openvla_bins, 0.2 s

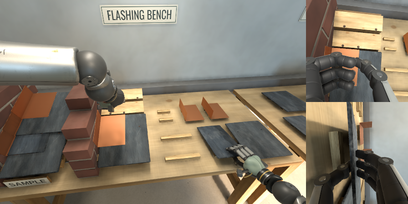R 389 235 711, -33 -37 87, -6 -91 -41, 0, tips 0 -13 143, 23 5 146, 0 4 146, -23 4 144. L -155 1 616, -7 17 98, 99 -9 9, 0, tips 0 0 145, 23 -11 108, 0 -11 108, -23 -11 108. Base. Head -10 35. Camera 666, 0 -81 -58

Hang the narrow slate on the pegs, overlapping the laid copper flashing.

128 122 124 155 122 136 0 128 128 128 128 128 128 128 128 128 128 128 128 128 128 128 128 128 128 1 128 128 128 128 128 128 128 128 128 128 128 128 128 128 128 128 128
